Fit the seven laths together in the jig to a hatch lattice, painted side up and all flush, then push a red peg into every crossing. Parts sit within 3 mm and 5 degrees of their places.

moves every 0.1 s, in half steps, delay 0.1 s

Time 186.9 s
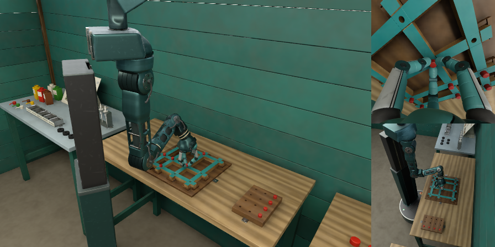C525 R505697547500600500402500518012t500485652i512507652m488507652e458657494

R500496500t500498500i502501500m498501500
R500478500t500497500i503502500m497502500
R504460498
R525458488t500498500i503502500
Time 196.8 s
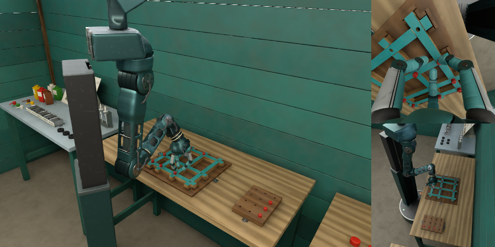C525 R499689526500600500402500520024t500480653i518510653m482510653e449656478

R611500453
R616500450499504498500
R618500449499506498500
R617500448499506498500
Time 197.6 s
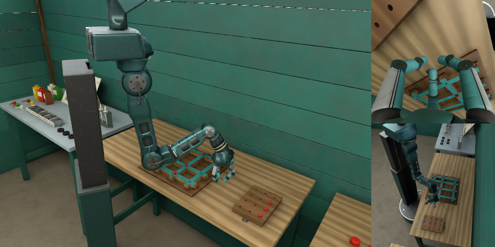C525 R550689504499600501403499526024t500480653i518510653m482510653e474656496

R618500449499504498500
R618500449499506498500
R619500451499506498500
R615500453
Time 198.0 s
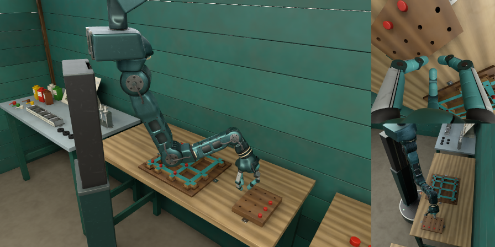C525 R575689492499600500405499530024t500480653i518510653m482510653e495649495

R609504454499504498500
R594512461
R566526475501502497500
R537534489501502497500
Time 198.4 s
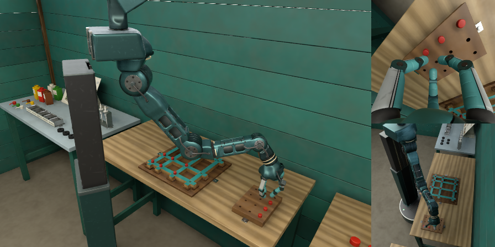C525 R595691484499600500405499532024t500480653i518510653m482510653e512638491

R514522497
hold
hold
R499502503
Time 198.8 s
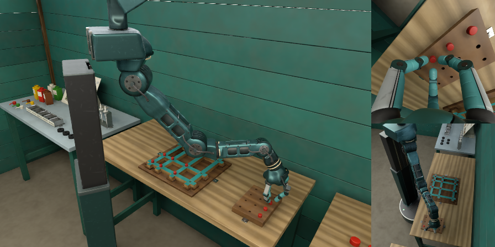C525 R596694483500600500405500532024t500480653i518510653m482510653e514636491

R501506502t500504500i496498500m504498500
R501518502t500505500i495497500m505497500
R499526503t500505500
R499524503t500505500i495497500m505497500
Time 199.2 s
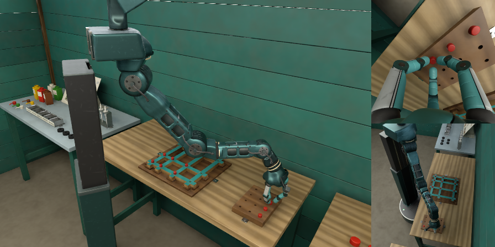C525 R597697483500600500405500532015t500484653i514508653m486508653e514636491

R501516502t500505500i495497500m505497500
Rt500500499i499499500m503498500
Rt500504497i493496496m506496496
R498506501498500501500t500509495i487493492m512493492
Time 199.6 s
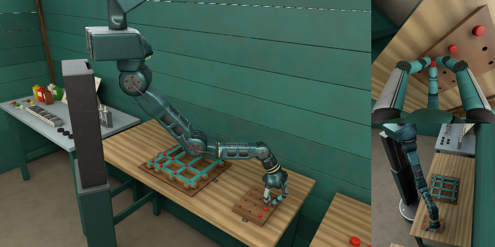C525 R597699483500600500405500532012t500485653i513507654m488507654e514636491

Rt500514493i482490488m517490488
Rm516491490
Ri484490490
Rt500512494
hold
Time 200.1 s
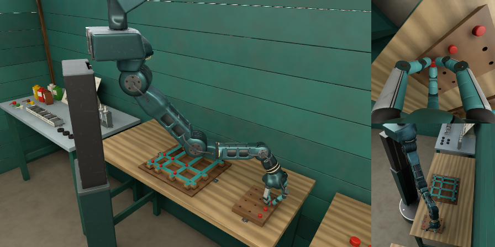C525 R597699484500600500405500532010t500487652i511507652m489506652e514636491

hold
R500476500
R497450504
R489436519
R475446539
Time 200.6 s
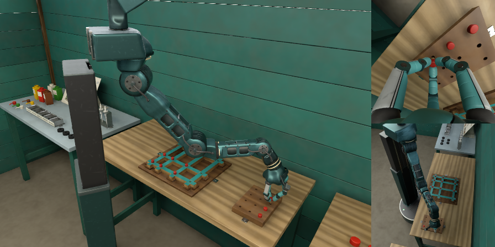C525 R596693484500600500405500532010t500487652i511507652m489506652e514637491

R456468570
R440488596
R433500610
R432500611501502502500
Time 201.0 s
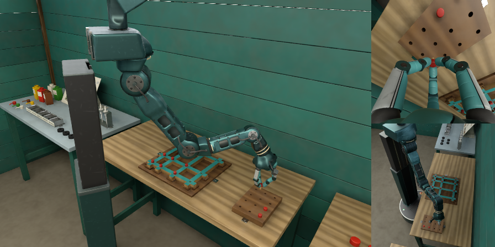C525 R586687500501600499405501532010t500487652i511507652m489506652e506642497

R431500609
R433500608
R433502608
R433502608
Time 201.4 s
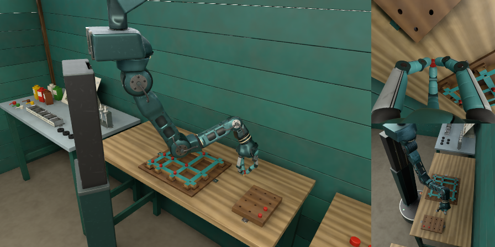C525 R572687523501600500406501533010t500487652i511507652m489506652e496647506

R432500611
R432500611
R433500608500502500500
R436504602
